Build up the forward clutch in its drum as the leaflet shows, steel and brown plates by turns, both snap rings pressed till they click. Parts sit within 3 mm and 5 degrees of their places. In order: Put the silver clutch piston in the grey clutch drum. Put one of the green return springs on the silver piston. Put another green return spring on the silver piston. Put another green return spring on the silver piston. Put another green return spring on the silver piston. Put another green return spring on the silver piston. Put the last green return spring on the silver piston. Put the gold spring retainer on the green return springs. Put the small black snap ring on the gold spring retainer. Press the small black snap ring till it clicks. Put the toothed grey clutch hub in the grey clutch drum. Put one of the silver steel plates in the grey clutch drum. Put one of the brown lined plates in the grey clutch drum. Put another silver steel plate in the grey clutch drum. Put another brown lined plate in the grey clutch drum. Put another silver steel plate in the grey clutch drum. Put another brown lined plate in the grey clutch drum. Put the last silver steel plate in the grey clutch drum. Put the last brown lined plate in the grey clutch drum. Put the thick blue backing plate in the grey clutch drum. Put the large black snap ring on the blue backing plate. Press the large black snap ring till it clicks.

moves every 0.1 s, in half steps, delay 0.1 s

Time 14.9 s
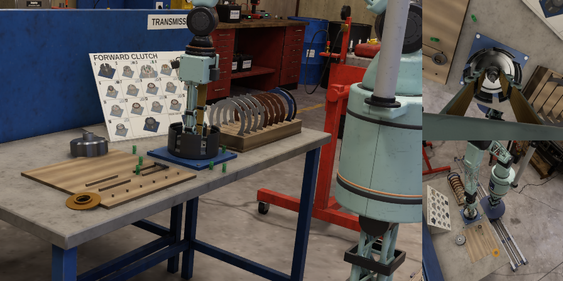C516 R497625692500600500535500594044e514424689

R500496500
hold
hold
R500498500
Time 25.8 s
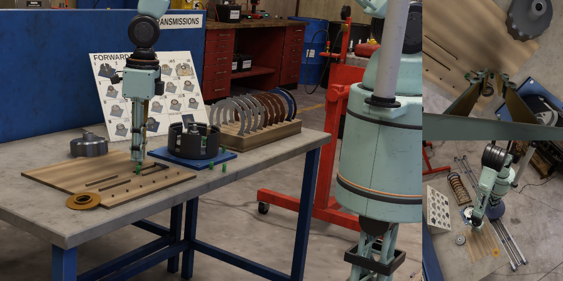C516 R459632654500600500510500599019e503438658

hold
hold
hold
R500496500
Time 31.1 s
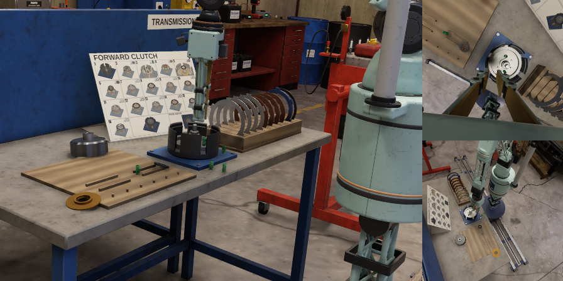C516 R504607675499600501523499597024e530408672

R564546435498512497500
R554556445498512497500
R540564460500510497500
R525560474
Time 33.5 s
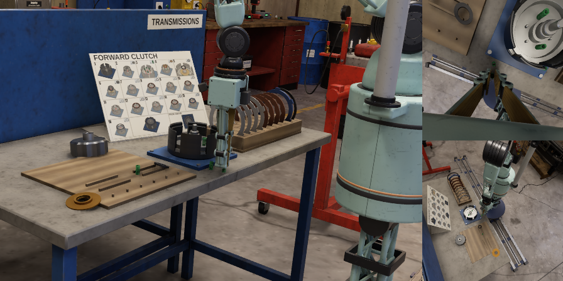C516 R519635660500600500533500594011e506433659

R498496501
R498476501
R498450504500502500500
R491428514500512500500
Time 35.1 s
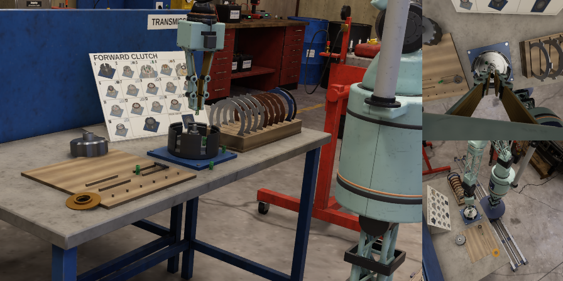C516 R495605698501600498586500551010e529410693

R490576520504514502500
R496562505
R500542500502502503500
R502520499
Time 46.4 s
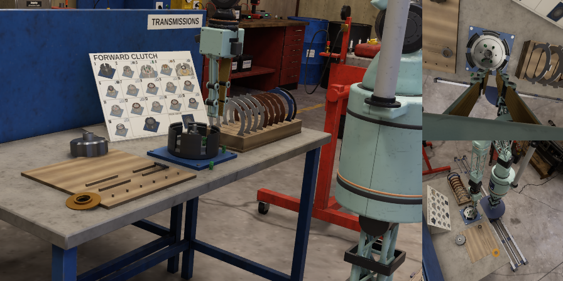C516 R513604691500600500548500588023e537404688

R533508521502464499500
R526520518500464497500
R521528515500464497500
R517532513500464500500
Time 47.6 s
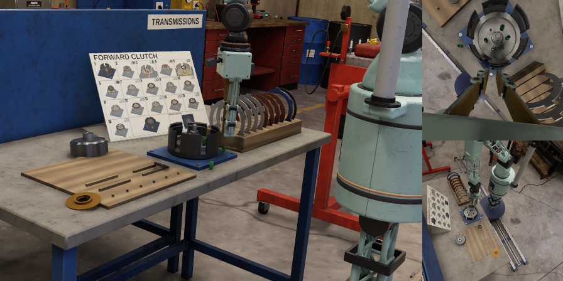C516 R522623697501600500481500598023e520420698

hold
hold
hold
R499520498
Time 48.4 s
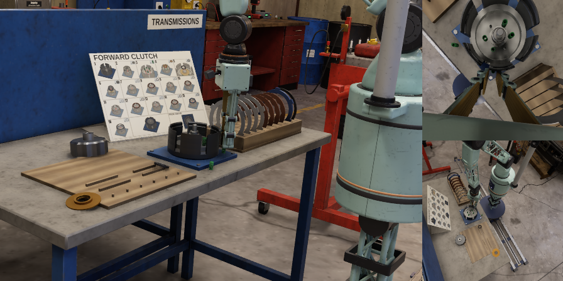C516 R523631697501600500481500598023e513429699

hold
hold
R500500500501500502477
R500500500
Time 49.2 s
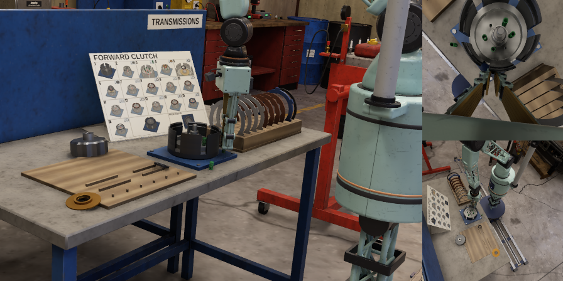C516 R522632697500600500481500598010e512429699

R500496500
R500474500500498500500
R500444500500496500500
R500418500499484498500
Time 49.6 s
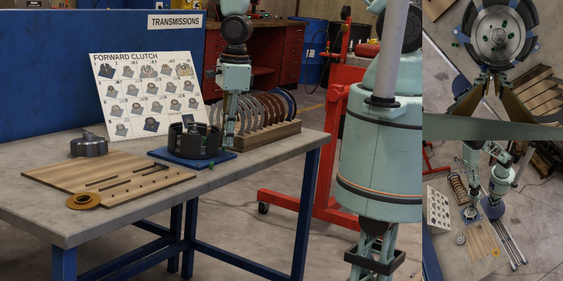C516 R522626697500600501480499598010e517423698

R496404501499472498500
R491400502499464498500
R488404501499462498500
R476410505499462498500
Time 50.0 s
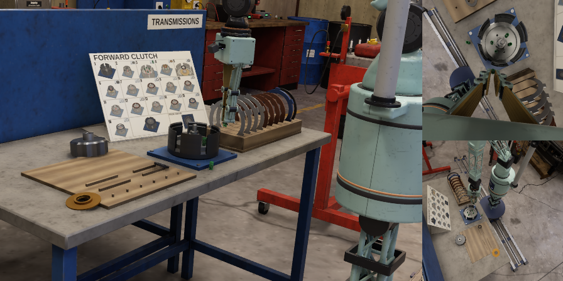C516 R521605697500600500457500590010e537404693

R463422507499462498500
R443462510500462500500
R427512512500462500500
R431558511500462500500
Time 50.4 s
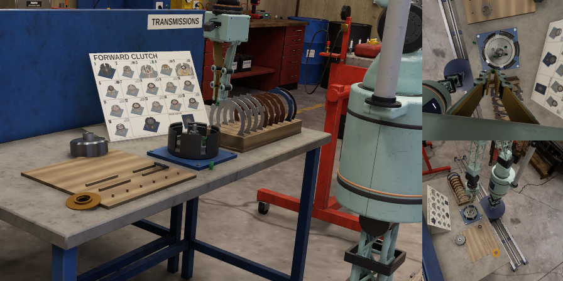C516 R510597699501600500434501575010e543399692

R450580509501462502500
R472588506501470504500
R487586502501480504500
R496568501501490504500
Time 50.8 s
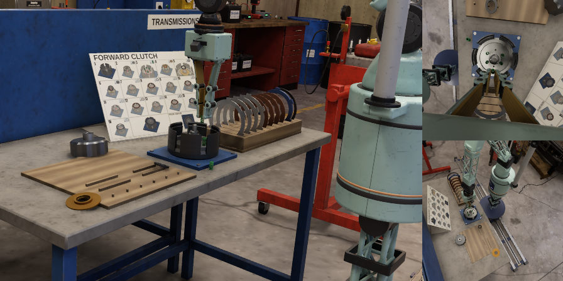C516 R503614701502600500419502559010e526414695

R499546498
R502522499
hold
hold
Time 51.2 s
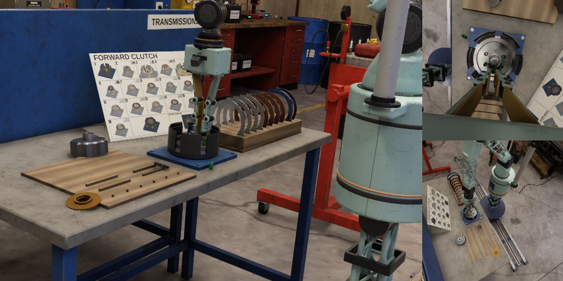C516 R503620700500600500418500558010e521419696

R500506500
R500514500
R500518503
R501518502
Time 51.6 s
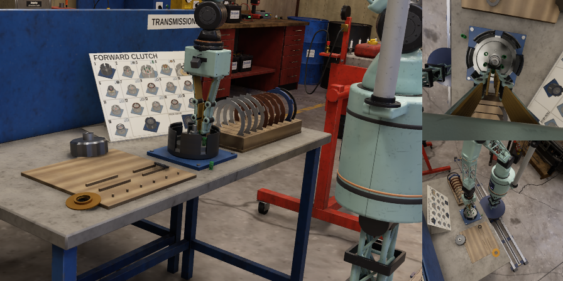C516 R503622701500600500418500558010e519421697

R500516500
R500516500
hold
hold
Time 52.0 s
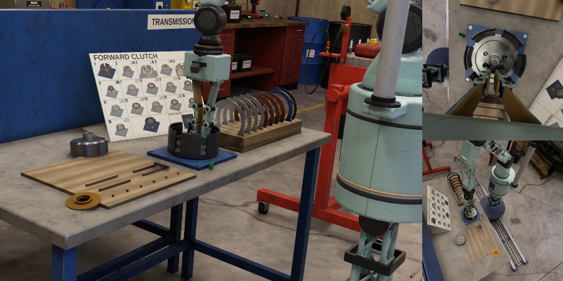C516 R502625701500600500418500558010e517423697

hold
R500502500
hold
R500502500500500500510
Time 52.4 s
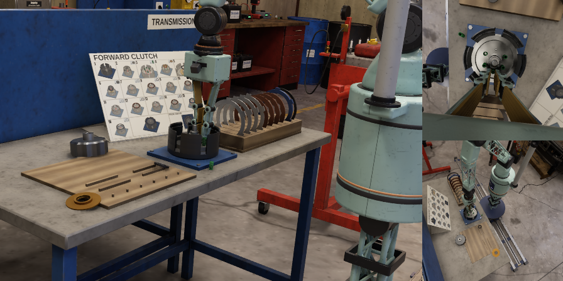C516 R503625701500600500418500558010e517424697

R500502500500500500506
hold
hold
R500484500
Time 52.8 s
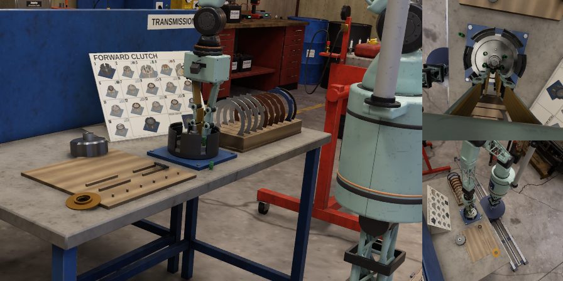C516 R503625701500600500418500558017e516424698

R500458500
R502438496501492502507
R503432490501478502500
R504440485500466500500
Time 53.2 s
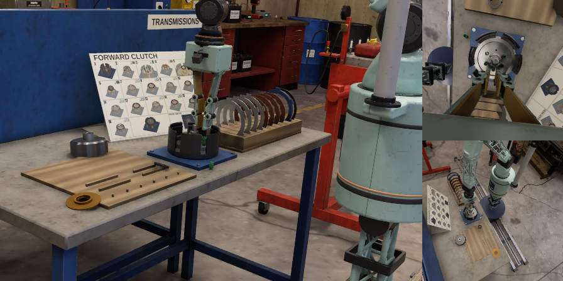C516 R503614700499600500414499552021e525414695

R506454478499462498500
R507468472499462498500
R510480466499464498500
R510488460499464498500
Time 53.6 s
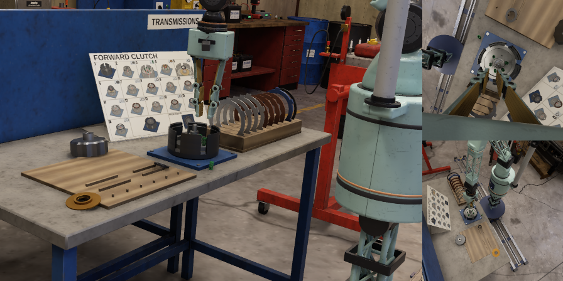C516 R504607694499600500404499527024e532407689

R509494458499462498500
R509500458499462498500
R510504460500464500500
R510510460500464500500
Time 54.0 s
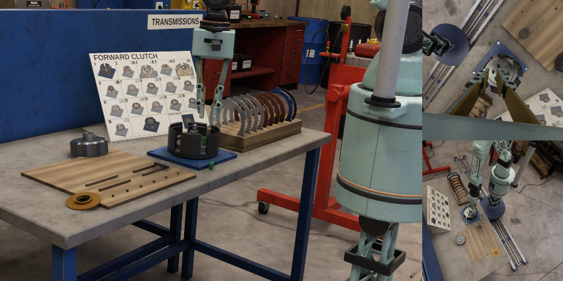C516 R507606684500600501400500496024e532406682

R512512459499464498500
R509514458499462498500
R509514458497462500500
R510516460498464501500
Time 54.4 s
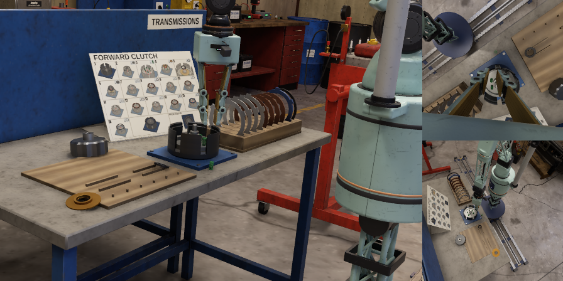C516 R509609677500600500404500471024e529408675

R511518465500464500500
R510520463499464498500
R508522464499464498500
R508526464500462500500
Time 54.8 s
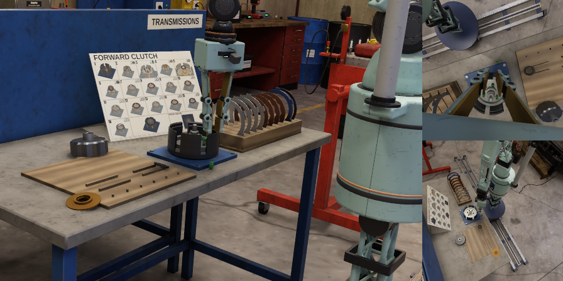C516 R511613669501600500415501447024e525412669

R508528467498462501500
R509534471500466500500
R508542474500468500500
R510546480500476500500
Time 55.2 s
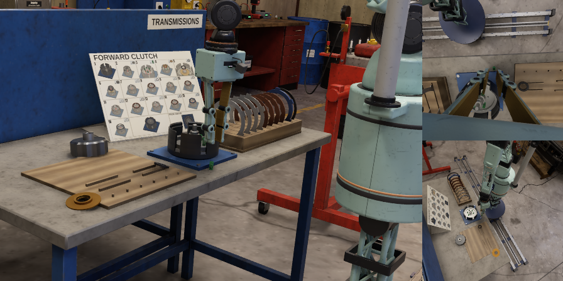C516 R512620663501600500432500427024e519418663

R506542488501486502500
R503528498
R500512500
hold
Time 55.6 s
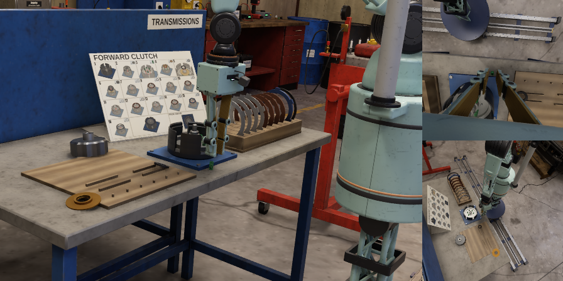C516 R513627661500600501437501423024e514424660

hold
hold
R500520500
R500538500
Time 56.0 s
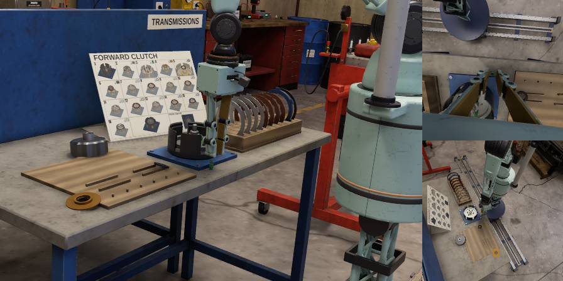C516 R513628661500600500437500423024e512425661

R498542501
R501530502
hold
R500504500
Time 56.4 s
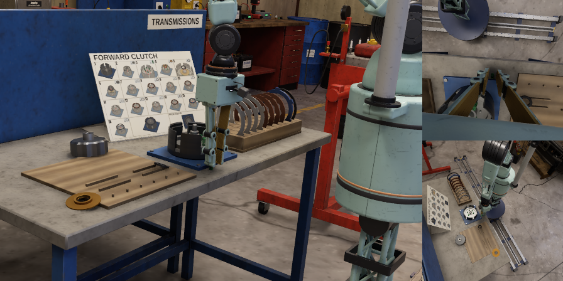C516 R513634661500600500437501423024e507432660

hold
R500500500500498500476
hold
hold
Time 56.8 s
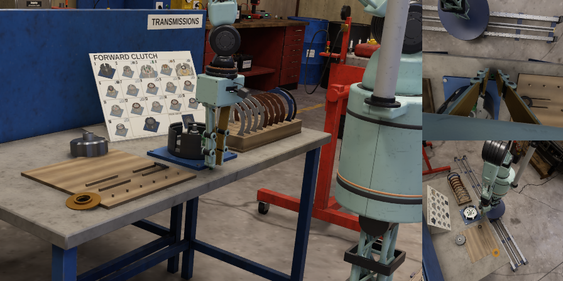C516 R513634661500600500437500422015e507432660

hold
hold
hold
R500496500500502500500
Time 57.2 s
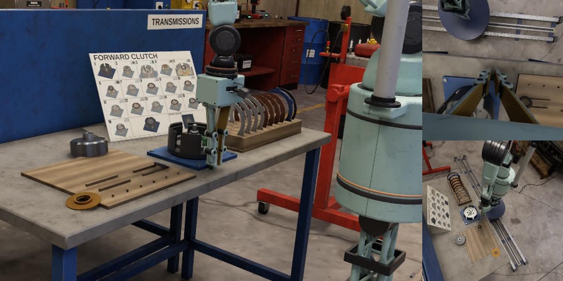C516 R513634661500600500437500422010e507432660

R500474500500504500500
R498450501500508500500
R498440504500520500500
R495444506499532498500
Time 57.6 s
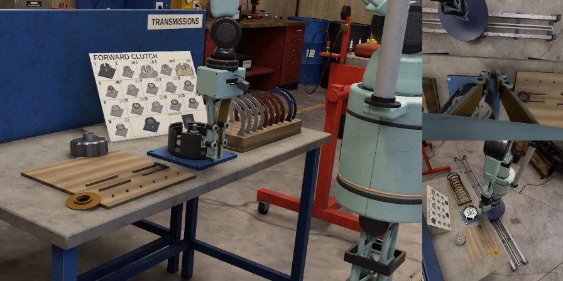C516 R512626661499600500431500427010e514423661

R493454508499536498500
R490458510499536498500
R488464511500538500500
R485464513500538500500
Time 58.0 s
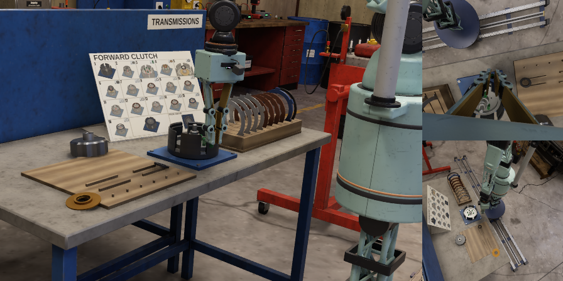C516 R511616663500600500414500449010e522414664

R483466517500538500500
R481470521500538500500
R479474523500538500500
R477476522502536499500
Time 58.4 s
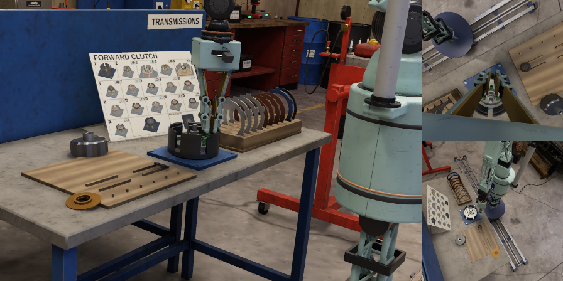C516 R506609668500600499402500478010e528409668

R476478525502536499500
R475480526501538502500
R473484527501538502500
R471486529501536502500
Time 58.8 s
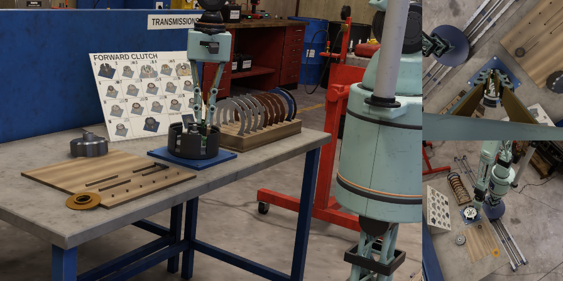C516 R501605673500600500400500502010e531407673

R471492531500536500500
R472496530500538500500
R472504530503538500500
R473512527503536500500
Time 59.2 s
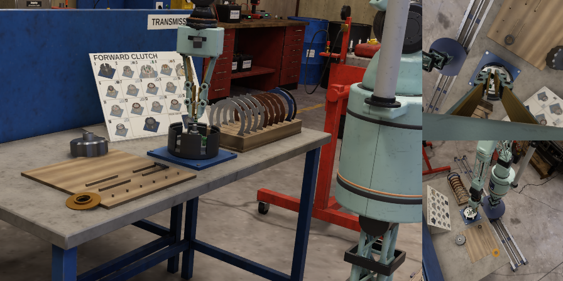C516 R494605680501600499406501533010e530407677

R477522522501536502500
R481534519501536502500
R488548514501532502500
R493558508501526502500
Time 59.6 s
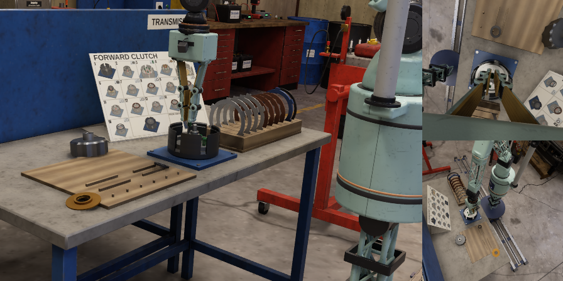C516 R491611683501600499416501554010e524414681

R497552502501514502500
R498538501
R500520500
hold
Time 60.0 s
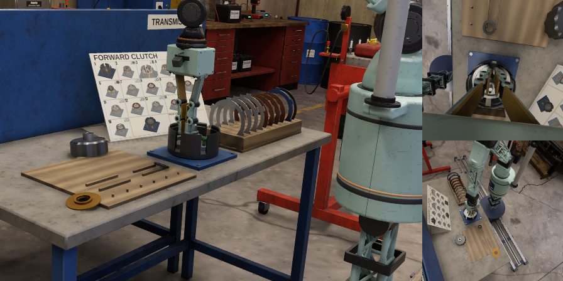C516 R491620684501600500419501559010e517421681

hold
hold
hold
R500506500
R500512500
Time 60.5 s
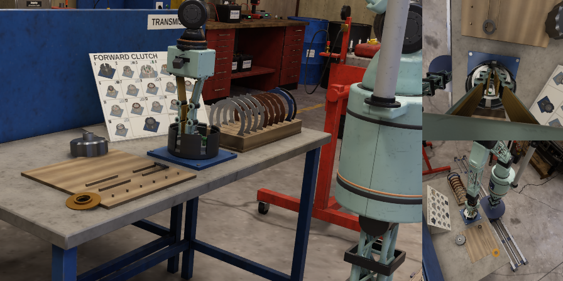C516 R491620684500600500419500559010e516421681

R498516501
R498516501
R500518500
R500518500
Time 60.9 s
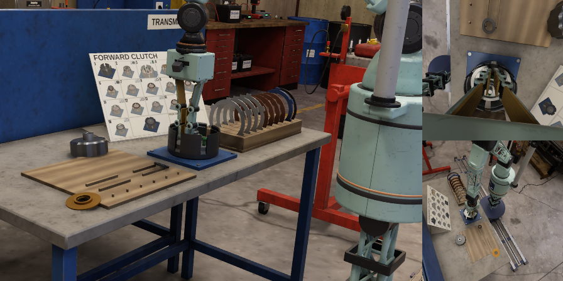C516 R490623684501600500419501559010e514424682

hold
hold
R500504500500502500510
R500504500500502500507
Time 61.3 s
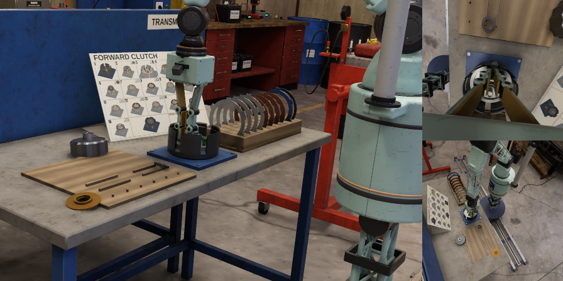C516 R491625684500600500419500559010e513425682

hold
hold
R500494500
R500470500500498500500
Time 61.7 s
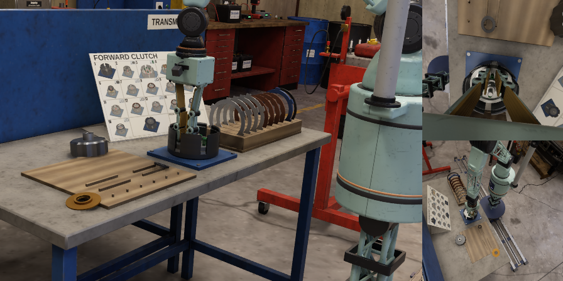C516 R491625684500600500419500559017e513425682

R498444497500498500538
R489424478
R476422458500500497500
R465438432502500496500
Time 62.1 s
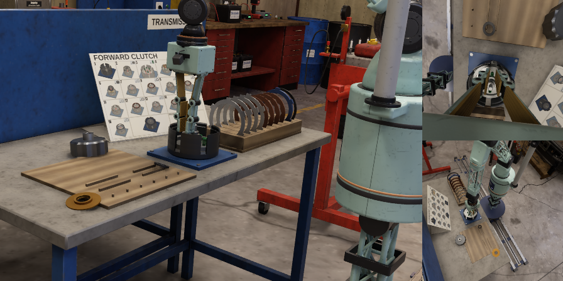C516 R489613681500600500419500559026e523414677

R454462414505500496500
R449488403
R449500401502500496500
R451510402502500496500
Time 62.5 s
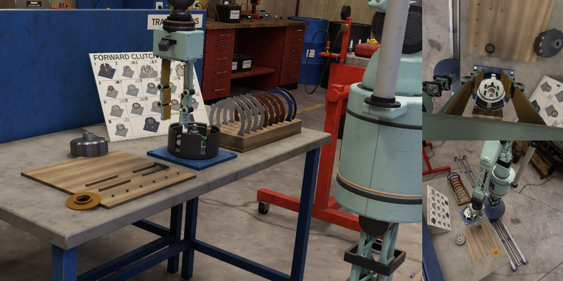C516 R480606663503600503419500559055e523414661

R448516402502500499500
R448518402502500499500
R450518405502500499500
R449520403502500499500
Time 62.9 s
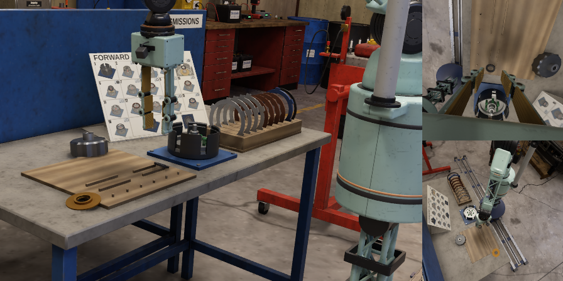C516 R469609643506600507419501559055e518421646

R451520402
R449520403500498500500
R449518403500498500500
R449520403502500499500
